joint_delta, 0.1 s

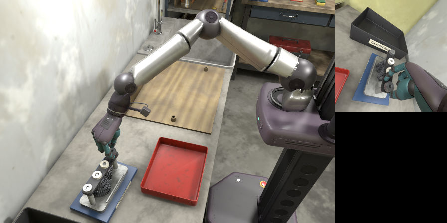R joints 11 70 60 69 -42 37 -28, 643 295 990, 0 0 -100, 42 91 0, 7, tips -2 31 125, 32 60 125, 7 45 70, -10 41 62, -22 41 56. Torso joints 772. Base. Camera 357 810 1697, 13 -72 -68, -98 -20 1

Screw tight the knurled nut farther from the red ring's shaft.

R500500500500500500500493t510513499i493488497m500500500r500500500l500500500 B500500500
